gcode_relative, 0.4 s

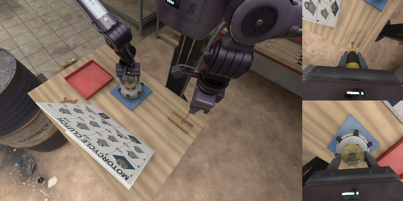R 340 -92 944, 0 -1 -100, 71 -71 0, 72. L 359 247 1142, -1 1 -100, -94 -34 0, 29. Base. Camera 611 255 1539, -38 -28 -88, -65 76 4

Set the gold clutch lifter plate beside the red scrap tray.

T1 G91 G1 X0.2 Y-1.9 Z0.8 A0.0 B0.0 C0.0 S61.6
T2 G91 G1 X0.0 Y0.0 Z0.0 A0.0 B0.0 C0.0 S0.2
